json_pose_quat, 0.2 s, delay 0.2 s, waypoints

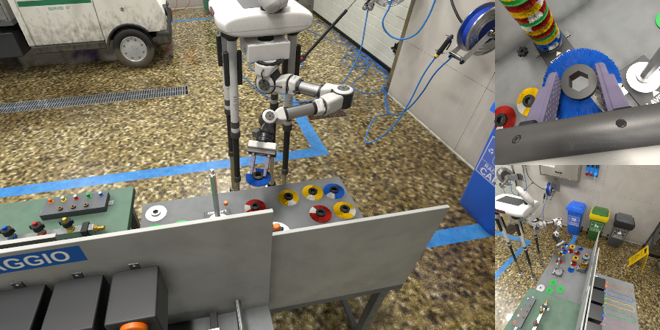R 726 -168 286, 70 -34 -62, -44 -90 -1, 42. Base. Camera 1588 -380 1079, -75 15 -65, 21 98 -2
{"arm": {"position": [0.726, -0.168, 0.286], "rotation": [0.094, 0.877, -0.205, 0.424], "gripper": 0.042}, "base": [0.000, 0.000, 0.000]}

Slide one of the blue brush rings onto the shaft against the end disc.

{"arm": {"position": [0.717, -0.249, 0.353], "rotation": [0.154, 0.842, -0.319, 0.408], "gripper": 0.032}, "base": [0.000, 0.000, 0.001]}
